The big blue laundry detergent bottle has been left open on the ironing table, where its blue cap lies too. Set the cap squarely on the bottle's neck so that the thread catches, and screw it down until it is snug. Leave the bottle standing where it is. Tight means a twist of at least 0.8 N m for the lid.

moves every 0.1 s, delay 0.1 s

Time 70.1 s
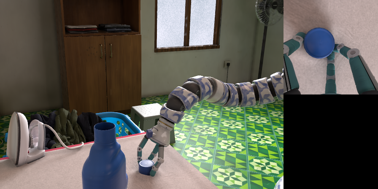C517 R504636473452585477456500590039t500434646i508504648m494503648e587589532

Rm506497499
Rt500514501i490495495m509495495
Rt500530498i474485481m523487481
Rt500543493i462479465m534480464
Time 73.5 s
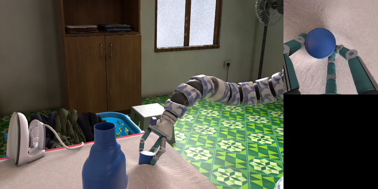C517 R506629477443570457455517588033t500439646i505505647m497504647e596593548

R506492512483500508500
R506491512483500508500
R507493514483500508500
R507493515483500508500
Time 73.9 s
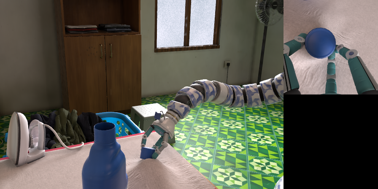C517 R507627479439559447454527584033t500439646i505505647m497504647e604600555

R507493515484499507500
R507493514486499507500
R505494511490499505500
hold
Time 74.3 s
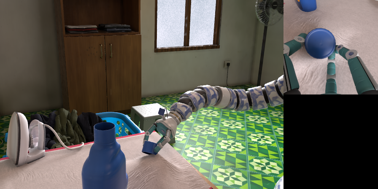C517 R509624484435544438451538579032t500439646i504505647m497504647e612606560

R502499502497500501500
hold
hold
R501499500
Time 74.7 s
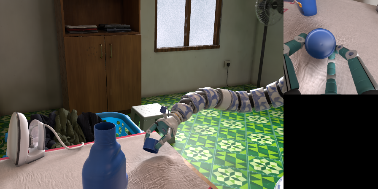C517 R509624484435542437451539578033t500439646i505505647m497504647e613607560

Ri461475457
R500496500
R500484499502498500500
R499467498504496499500e484477506
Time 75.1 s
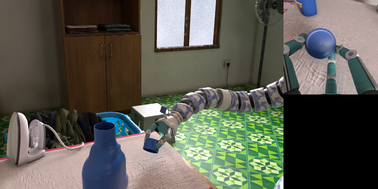C517 R509624484435542437451539577033t500439646i505505647m497504647e612606560

R497447496506493498500e472463508
R495433493507491497500e461453506
R493426489508490497500e454449501
R492427487509490497500e451447497
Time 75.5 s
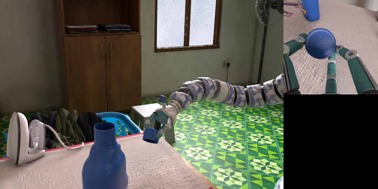C517 R508608483440547435446536576033t500439646i504506647m497504647e602594562

R490430482510489497500e448439495
R489434479510489498500
R488437475510489498500
R485440471510489498500
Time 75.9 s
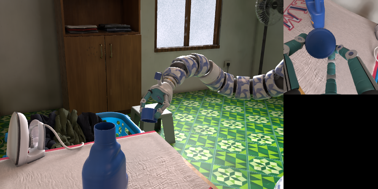C517 R504584476450556434437529572032t500439646i504506647m497504647e586576558

R484445468510489498500
R483449463511488498500
R482454459511488499500e458442452
R480459457512488499500
